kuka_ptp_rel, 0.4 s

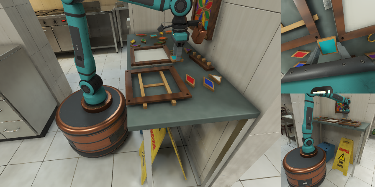R joints 26 3 99 0 77 -21, 627 -273 927, 0 0 -100, 8 100 0, 56. Camera 396 -921 1232, 4 78 -63, 99 -10 -6

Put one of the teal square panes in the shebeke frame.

PTP_REL {A1 -0.78, A2 -8.28, A3 8.68, A4 -0.02, A5 -0.59, A6 -0.55}
GRIP(46.3)
